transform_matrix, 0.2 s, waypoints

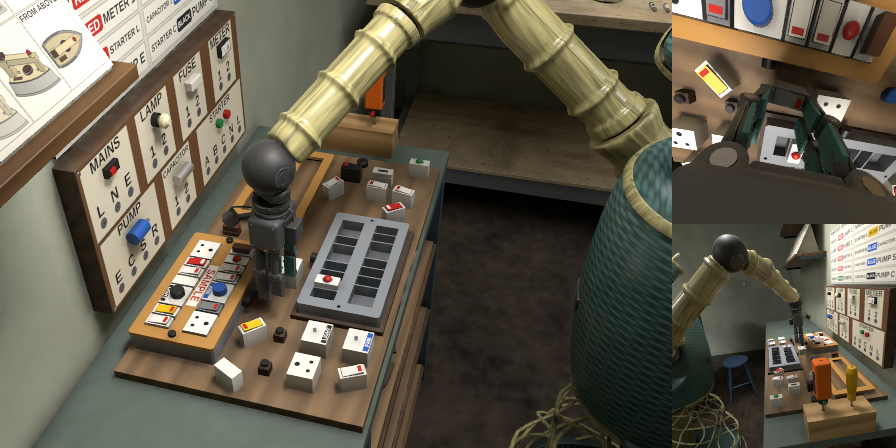R 717 112 89, 0 0 -100, -6 -100 0, 43. Camera 329 1011 965, 23 -75 -62, -96 -29 -1
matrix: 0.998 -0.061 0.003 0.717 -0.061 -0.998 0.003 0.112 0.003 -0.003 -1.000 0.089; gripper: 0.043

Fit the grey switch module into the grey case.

matrix: 1.000 0.017 0.003 0.712 0.017 -1.000 0.003 0.102 0.003 -0.003 -1.000 0.113; gripper: 0.030
